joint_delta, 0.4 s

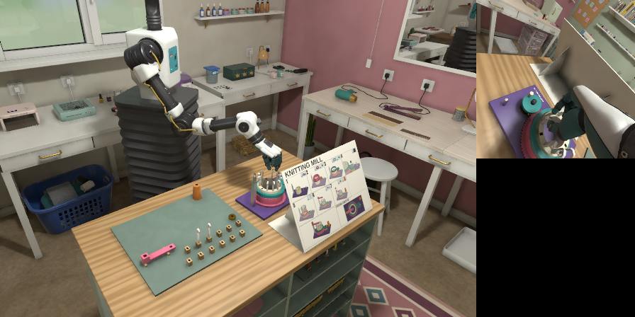R joints 25 -4 83 -8 -66 7, 591 -202 937, 9 0 -100, 99 -10 9, 5, tips 16 32 124, 16 62 126, 7 43 69, -10 41 62, -21 40 58. Torso joints 446. Base. Camera 753 -1387 1672, -22 83 -51, 96 27 2

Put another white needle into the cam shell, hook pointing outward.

R459506610402405640499t500500500i500500500m499501504r500500502l500499501 B500500500
